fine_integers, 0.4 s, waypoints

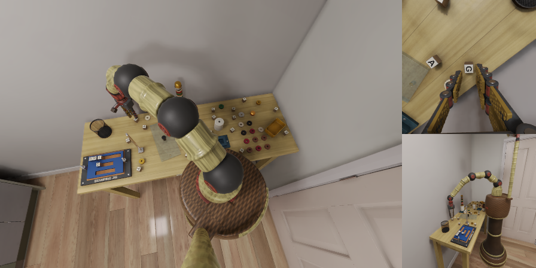R 755 -60 78, -1 0 -100, 98 18 -1, 29. Camera 23 143 1067, 26 -34 -90, -79 -62 1
75481,-6033,7771,-20048,-24122,45,2856

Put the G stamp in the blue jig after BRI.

75433,-5882,4156,-20031,-24171,1,2858
